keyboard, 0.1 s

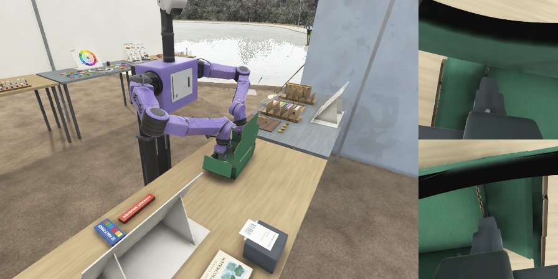R 80 661 947, 0 100 0, -47 0 -88, 0. L 235 649 1134, 34 92 -19, -48 0 -88, 0. Base. Camera 1514, 1 48 88, 100 -3 0

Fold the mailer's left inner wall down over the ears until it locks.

L> r6 w1
